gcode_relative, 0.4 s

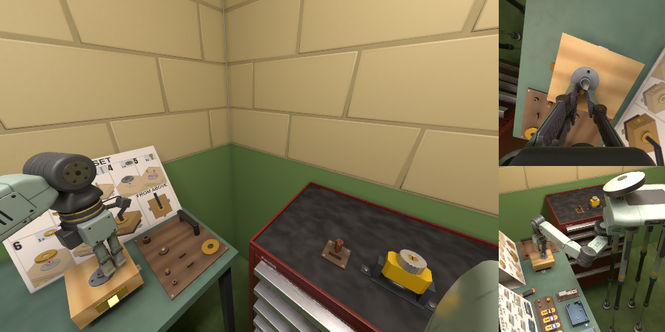R 645 74 93, 0 0 -100, 83 56 0, 16. Base. Camera 232 -52 475, 75 -51 -42, -57 -82 0

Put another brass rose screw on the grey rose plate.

G91 G1 X-2.5 Y-8.5 Z29.5 A-0.1 B0.0 C-8.6 S19.0
